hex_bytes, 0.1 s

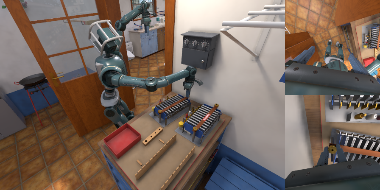R 308 643 884, 0 100 0, -53 0 -85, 25. L 19 235 1316, 0 100 0, 14 0 -99, 110. Base. Camera 1683, -5 57 82, 100 9 0

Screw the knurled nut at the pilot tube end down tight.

8038058008007F4A92FF9800800800800800800000800800800
